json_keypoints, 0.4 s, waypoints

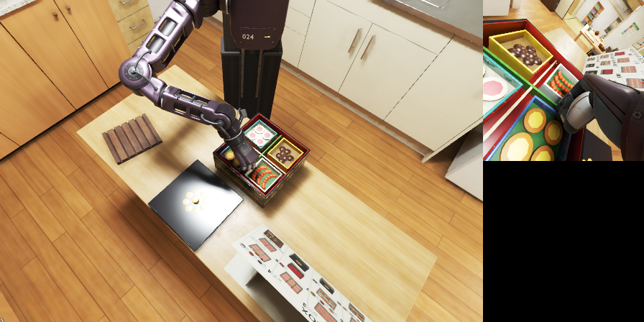R 459 -29 108, 0 0 -100, 70 72 0, 0, tips 18 37 68, 15 37 103, 5 37 63, -9 34 56, -19 33 50. Base. Camera 851 -73 879, -46 2 -89, 2 100 2
{"arm": {"points": [459.2, -29.4, 228.1, 452.0, -36.6, 108.1, 465.9, -22.3, 108.1], "thumb": [17.5, 36.5, 67.6], "index": [15.0, 37.0, 103.4], "middle": [5.3, 36.8, 62.8], "ring": [-8.6, 34.0, 55.9], "little": [-18.7, 32.5, 50.3]}, "base": [0.0, 0.0, 0.000]}

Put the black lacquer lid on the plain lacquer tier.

{"arm": {"points": [461.3, -27.1, 270.4, 454.1, -34.3, 150.4, 468.1, -20.0, 150.4], "thumb": [17.9, 37.0, 67.8], "index": [15.2, 37.6, 103.9], "middle": [5.3, 36.8, 62.7], "ring": [-8.6, 33.8, 56.1], "little": [-18.6, 32.5, 50.3]}, "base": [0.2, 0.0, 0.000]}
